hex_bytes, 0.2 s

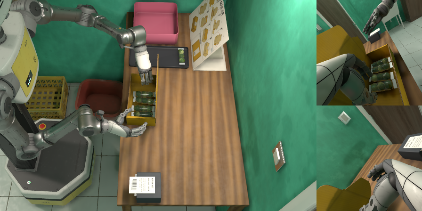R -44 1426 797, 63 22 74, 69 26 -67, 79, tips 11 3 134, 25 98 136, 7 98 136, -12 99 131. L -25 1503 1070, 4 99 -11, -34 12 93, 42, tips 14 -22 134, 25 -80 135, 7 -80 135, -12 -80 131. Base. Camera 2418, 3 85 52, 100 -4 0

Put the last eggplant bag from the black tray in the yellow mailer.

8008008008008008003C4800800800800800800800800800800800800732A027938147CD641993800800800800800800800800800800800800800800800
